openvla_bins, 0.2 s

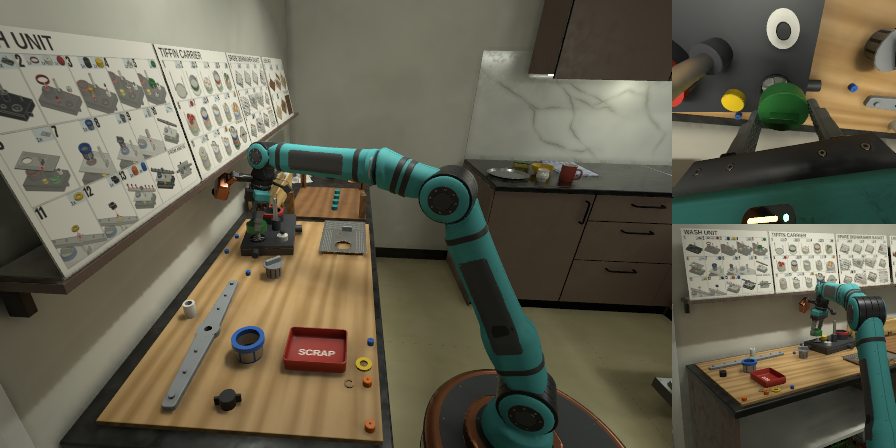R -261 -3 1113, -20 92 34, 34 39 -85, 63. Camera 579, 2 -91 -42

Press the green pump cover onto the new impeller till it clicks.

128 126 130 130 126 127 127
